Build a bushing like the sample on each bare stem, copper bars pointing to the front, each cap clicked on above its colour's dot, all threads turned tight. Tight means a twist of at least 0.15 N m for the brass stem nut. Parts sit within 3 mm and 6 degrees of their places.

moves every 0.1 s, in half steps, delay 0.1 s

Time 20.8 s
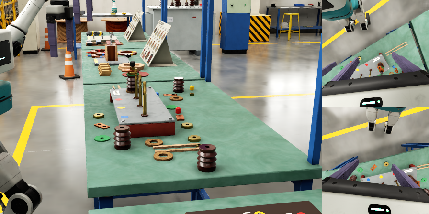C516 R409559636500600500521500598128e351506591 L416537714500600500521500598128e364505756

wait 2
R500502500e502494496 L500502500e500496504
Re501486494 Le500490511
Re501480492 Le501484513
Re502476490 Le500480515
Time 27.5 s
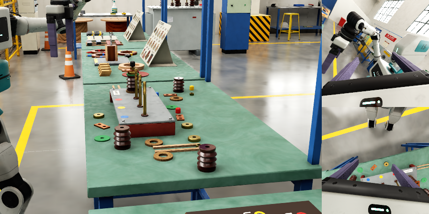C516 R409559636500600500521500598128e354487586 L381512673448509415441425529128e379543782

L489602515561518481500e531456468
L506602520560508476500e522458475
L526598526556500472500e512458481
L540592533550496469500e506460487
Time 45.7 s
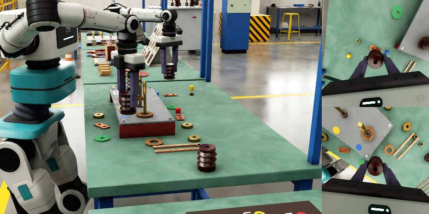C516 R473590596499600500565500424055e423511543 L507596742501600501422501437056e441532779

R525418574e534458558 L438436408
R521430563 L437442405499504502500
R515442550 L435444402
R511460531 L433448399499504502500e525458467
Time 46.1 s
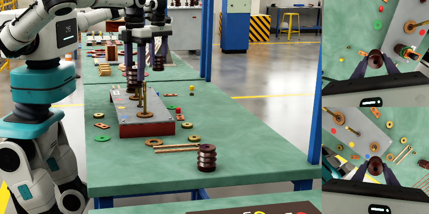C516 R478573611499600500565500424055e430503555 L493583722501600500421501439056e444526776

R506474516 L433452399
R501486507 L433456399499502502500
L434462402499504502500
L443470414
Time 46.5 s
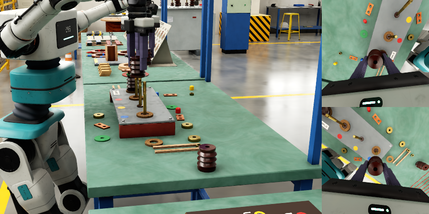C516 R479568615500600500565500424055e430502557 L479573699500600501419501441056e451517766

L454476430
L467484451497502501500
L480492472
R500498500 L490496487e500488491
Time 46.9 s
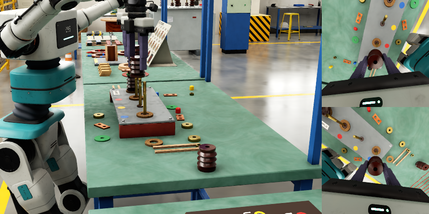C516 R479568615500600500565500424055e430502557 L470569686500600500418500442056e455512759

hold
hold
hold
R509502508 L507500488
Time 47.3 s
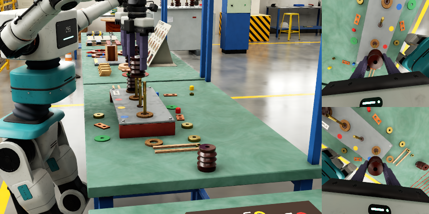C516 R479568615500600500565500424055e430502557 L469568685500600500418500442056e455511758

R521506518 L515504476
R524510519 L518510473
R523512518 L517512477
R516510513 L509512484
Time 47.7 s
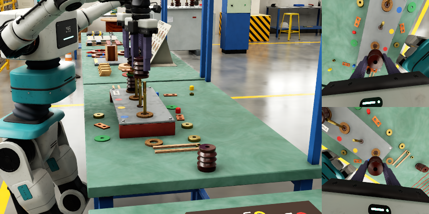C516 R483570618499600500565500424055e434503562 L473570680500600500418500442056e458511753

R508510508 L506510492
R503512503 L502510494
R500512500 L501512498
R498512499 L497512501
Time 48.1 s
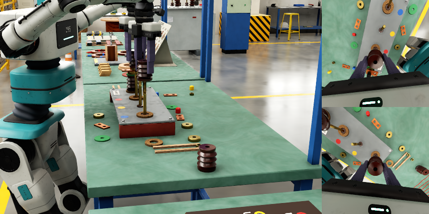C516 R485573620500600500565500424055e436505563 L474573678500600500418500442056e459512752

R500514500 L497514501
R500522500 L500522500
R500534500 L500534500
R500552500e506514496 L500552500
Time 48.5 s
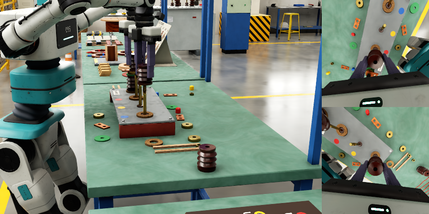C516 R485578620500600500565500424055e437507562 L474578678500600500418500442056e460515752

R500568500 L500568500
R500580500 L500580500
R498582499 L500582500
R500566500 L498566499e508522497
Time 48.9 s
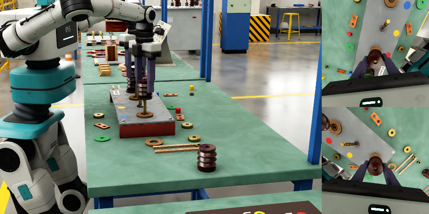C516 R485594620500600500565500424055e440514561 L474595679500600500418500442056e463523752

R500548500 L500548500
R500526500 L500526500
R500514500500500500514 L500514500500500500513
hold
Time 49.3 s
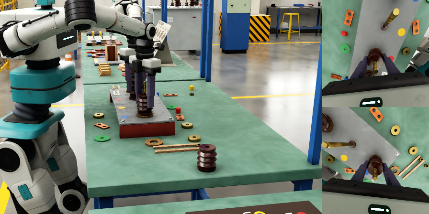C516 R485604620500600500565500424055e441517561 L474604679500600500418500442056e464525752

hold
hold
hold
hold
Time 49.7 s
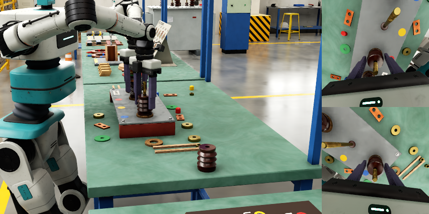C516 R485604620500600500565500424069e441517562 L474604678500600500418500442069e464525752

L500498500
R500492500 L500484500
R498482499 L500464500
R496466498 L499432502500496500500
R494452498 L500408504500492500500
